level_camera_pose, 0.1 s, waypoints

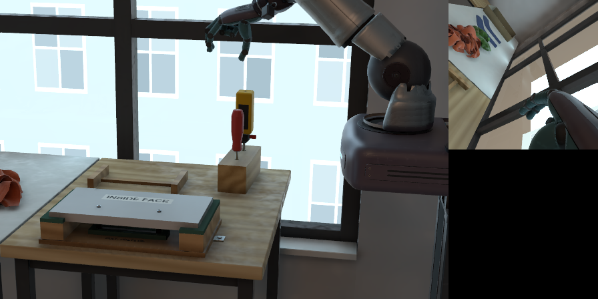R 10 269 1855, -19 92 33, -95 -27 19, 66, tips 15 6 124, 24 87 126, 6 87 125, -10 40 66, -22 39 60. Base. Camera 596, 0 27 96, 100 -2 0
R502567714481592533405473519066t500500500i500500500m500500500r500500500l500500500 B500500500

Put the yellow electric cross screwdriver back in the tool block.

done
